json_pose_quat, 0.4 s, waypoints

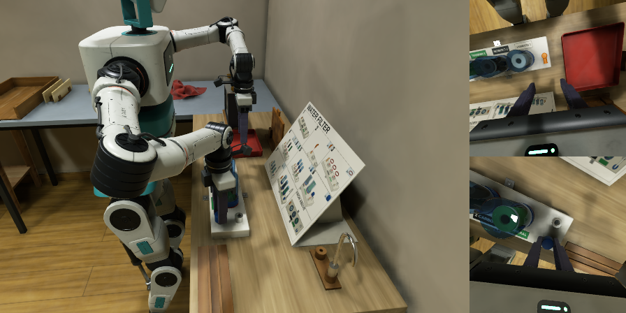R 278 -296 55, 0 -1 -100, 29 -96 1, 29. L 378 26 148, 1 0 -100, 1 100 0, 66. Base. Camera 261 -941 648, 8 85 -52, 100 -9 0
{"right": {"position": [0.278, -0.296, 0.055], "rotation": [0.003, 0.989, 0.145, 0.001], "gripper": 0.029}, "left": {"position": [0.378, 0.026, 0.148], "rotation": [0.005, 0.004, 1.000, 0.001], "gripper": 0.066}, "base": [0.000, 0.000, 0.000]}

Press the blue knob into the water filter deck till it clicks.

{"right": {"rotation": [0.000, 0.990, 0.140, 0.000], "gripper": 0.017}, "left": {"position": [0.379, 0.024, 0.149], "rotation": [0.004, 0.004, 1.000, 0.002]}}
